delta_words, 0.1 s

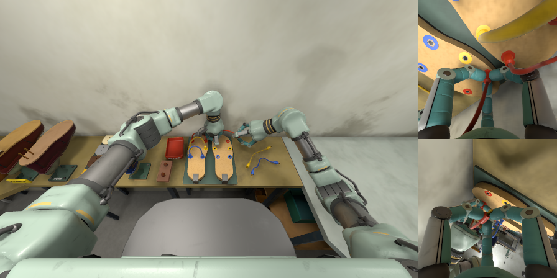R 133 494 443, -66 70 27, -21 17 -96, 13, tips 0 -16 131, 11 7 132, -13 7 131. L 30 546 466, 7 100 -1, -94 6 32, 8, tips 0 12 132, 10 -5 131, -10 -6 131. Base. Head 0 49. Camera 581, 0 75 66, 100 0 0

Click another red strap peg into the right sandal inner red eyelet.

R down 1 away 2 tipaway 0 close 13t500505497i499496499m500497499 L down 4 tipaway 0 close 8t500484489i479511482m521512482 B500500500
